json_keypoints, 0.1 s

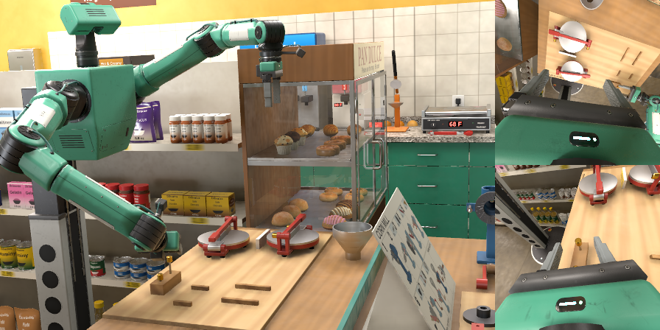R 465 -418 120, -15 85 -51, 98 18 1, 64. L 701 -58 488, 0 0 -100, 0 -100 0, 110. Camera 1130 -1971 651, -26 95 -18, 97 25 -5
{"right": {"points": [483.2, -520.0, 181.0, 424.1, -425.6, 119.9, 506.4, -410.8, 120.4]}, "left": {"points": [701.6, -58.0, 607.5, 701.5, -122.8, 487.4, 701.4, 7.2, 487.6]}}

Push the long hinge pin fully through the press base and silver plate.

{"right": {"points": [480.2, -505.7, 167.0, 436.3, -408.2, 106.2, 489.8, -399.0, 106.5]}, "left": {"points": [701.4, -58.1, 607.5, 701.4, -123.0, 487.5, 701.4, 7.0, 487.6]}}
